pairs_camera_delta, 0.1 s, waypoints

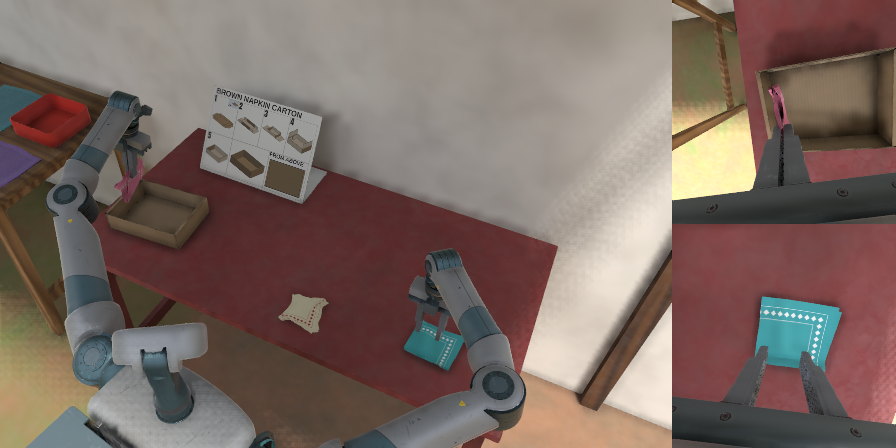R 244 280 1539, -2 71 70, 88 34 -32, 45. L -634 -160 1812, -18 65 74, 91 39 -12, 2. Base. Camera 2158, 2 -71 -70

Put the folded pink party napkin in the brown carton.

R: position x=+1 y=+0 z=+0 rotation rx=+0.1 ry=-0.1 rz=+0.1 | L: position x=-1 y=+15 z=+22 grip=+3 | base forward=+0 left=+0 turn_left=+0.0
